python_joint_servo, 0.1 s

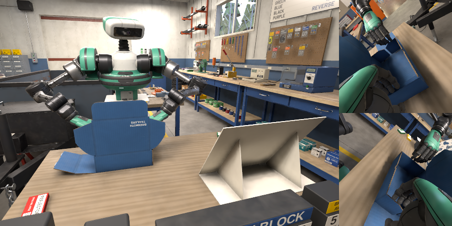R joints 41 55 -46 102 94 -69 -57, 430 -171 884, 0 2 -100, 6 100 2, 40, tips 15 19 124, 21 75 126, 4 73 124, -12 75 122, -28 77 109. L joints 55 47 -60 96 93 -65 -51, 460 108 892, 0 -3 -100, -6 100 -3, 30, tips 15 -25 124, 21 -70 125, 3 -69 125, -12 -70 121, -27 -72 109. Torso joints 293. Base. Camera 1259 -1 1252, -93 22 -29, 23 97 0
right.servo_j([0.712, 0.958, -0.803, 1.780, 1.635, -1.213, -0.993])
right.gripper.move(0.040)
right.move_thumb(0.015, 0.019, 0.124)
right.move_index(0.021, 0.075, 0.126)
right.move_middle(0.004, 0.073, 0.124)
right.move_ring(-0.012, 0.075, 0.122)
right.move_little(-0.028, 0.077, 0.109)
left.servo_j([0.957, 0.818, -1.049, 1.677, 1.631, -1.143, -0.888])
left.gripper.move(0.030)
left.move_thumb(0.015, -0.025, 0.124)
left.move_index(0.021, -0.070, 0.125)
left.move_middle(0.003, -0.069, 0.125)
left.move_ring(-0.012, -0.070, 0.121)
left.move_little(-0.027, -0.072, 0.109)
torso.move(0.293)
base.move(0.000, 0.000, 0.000)

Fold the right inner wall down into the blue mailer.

right.servo_j([0.715, 0.949, -0.816, 1.764, 1.617, -1.218, -0.991])
right.gripper.move(0.046)
right.move_thumb(0.015, 0.017, 0.125)
right.move_index(0.021, 0.078, 0.126)
right.move_middle(0.004, 0.081, 0.128)
right.move_ring(-0.012, 0.076, 0.122)
right.move_little(-0.028, 0.078, 0.109)
left.servo_j([0.958, 0.809, -1.058, 1.667, 1.619, -1.145, -0.887])
left.gripper.move(0.033)
left.move_thumb(0.015, -0.024, 0.124)
left.move_index(0.021, -0.075, 0.126)
left.move_little(-0.027, -0.071, 0.109)
